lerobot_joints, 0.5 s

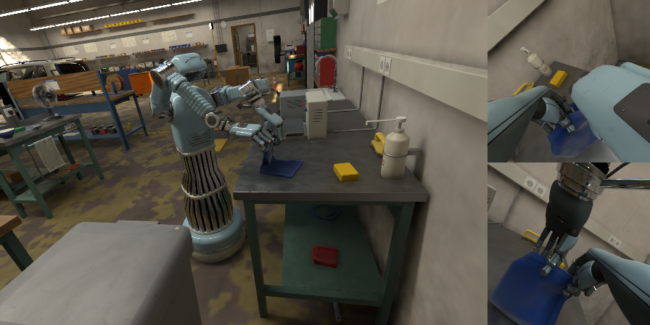R joints 138 33 -147 93 142 20 19, 682 56 1005, 14 26 -96, 84 47 25, 0, tips 15 79 126, 22 94 127, 6 93 127, -11 91 122, -28 92 106. L joints 101 47 -70 78 70 -93 78, 660 109 1009, -29 -15 -95, -84 -44 33, 0, tips 16 -78 125, 24 -94 128, 8 -95 128, -11 -90 122, -28 -93 106. Torso joints 314. Camera 1452 -526 1417, -77 46 -44, 56 82 -12
{"right_j1.pos": 137.8, "right_j2.pos": 32.8, "right_j3.pos": -147.3, "right_j4.pos": 92.8, "right_j5.pos": 142.4, "right_j6.pos": 19.9, "right_j7.pos": 19.0, "right_grip.pos": 0, "right_thumb_x.pos": 14.6, "right_thumb_y.pos": 78.9, "right_thumb_z.pos": 126.4, "right_index_x.pos": 22.1, "right_index_y.pos": 93.8, "right_index_z.pos": 127.2, "right_middle_x.pos": 5.9, "right_middle_y.pos": 93.4, "right_middle_z.pos": 127.3, "right_ring_x.pos": -11.0, "right_ring_y.pos": 90.6, "right_ring_z.pos": 122.3, "right_little_x.pos": -28.0, "right_little_y.pos": 92.4, "right_little_z.pos": 106.4, "left_j1.pos": 100.8, "left_j2.pos": 47.0, "left_j3.pos": -69.7, "left_j4.pos": 78.0, "left_j5.pos": 69.7, "left_j6.pos": -92.7, "left_j7.pos": 78.5, "left_grip.pos": 0, "left_thumb_x.pos": 15.7, "left_thumb_y.pos": -77.8, "left_thumb_z.pos": 124.7, "left_index_x.pos": 23.6, "left_index_y.pos": -93.6, "left_index_z.pos": 127.6, "left_middle_x.pos": 7.6, "left_middle_y.pos": -95.5, "left_middle_z.pos": 127.8, "left_ring_x.pos": -11.1, "left_ring_y.pos": -90.1, "left_ring_z.pos": 122.4, "left_little_x.pos": -27.8, "left_little_y.pos": -92.7, "left_little_z.pos": 106.3, "t1.pos": 314.3}

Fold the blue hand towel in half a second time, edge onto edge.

{"right_j1.pos": 141.3, "right_j2.pos": 40.2, "right_j3.pos": -146.8, "right_j4.pos": 106.0, "right_j5.pos": 151.7, "right_j6.pos": 24.1, "right_j7.pos": 4.6, "right_grip.pos": 0, "right_thumb_x.pos": 18.1, "right_thumb_y.pos": 103.2, "right_thumb_z.pos": 115.2, "right_index_x.pos": 21.8, "right_index_y.pos": 79.4, "right_index_z.pos": 122.2, "right_middle_x.pos": 5.6, "right_middle_y.pos": 83.4, "right_middle_z.pos": 124.4, "right_ring_x.pos": -11.0, "right_ring_y.pos": 90.8, "right_ring_z.pos": 122.3, "right_little_x.pos": -27.9, "right_little_y.pos": 93.1, "right_little_z.pos": 106.3, "left_j1.pos": 101.1, "left_j2.pos": 48.7, "left_j3.pos": -68.7, "left_j4.pos": 89.8, "left_j5.pos": 71.2, "left_j6.pos": -97.3, "left_j7.pos": 87.8, "left_grip.pos": 0, "left_thumb_x.pos": 18.9, "left_thumb_y.pos": -102.4, "left_thumb_z.pos": 115.5, "left_index_x.pos": 21.4, "left_index_y.pos": -79.1, "left_index_z.pos": 122.0, "left_middle_x.pos": 6.2, "left_middle_y.pos": -85.6, "left_middle_z.pos": 123.7, "left_ring_x.pos": -11.1, "left_ring_y.pos": -90.7, "left_ring_z.pos": 122.4, "left_little_x.pos": -27.7, "left_little_y.pos": -93.3, "left_little_z.pos": 106.3, "t1.pos": 313.3}
